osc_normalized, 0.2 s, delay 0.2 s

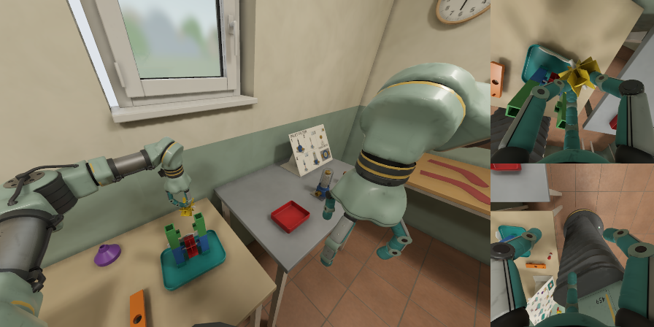R 345 -126 409, 2 0 -100, -95 -31 -2, 104, tips 0 -60 147, 52 30 146, -52 30 147. L 543 356 224, 7 1 -100, 98 17 7, 19, tips 0 38 146, 7 -4 146, -5 -4 146. Base. Head 12 30. Camera 115 19 687, 85 17 -50, 20 -98 0

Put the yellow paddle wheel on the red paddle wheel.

[0.000, 0.000, 0.000, 0.000, 0.000, 0.000, -0.46, 0.000, 0.000, 0.000, 0.000, 0.000, 0.000, 0.000, 0.000, 0.000, -0.175, -0.102, 0.142, 0.004, -0.009, 0.255, 0.94, 0.000, 0.000, 0.000, 0.000, 0.000, 0.000, 0.000, 0.000, 0.000, 0.000, 0.000, 0.000, 0.000, 0.000]
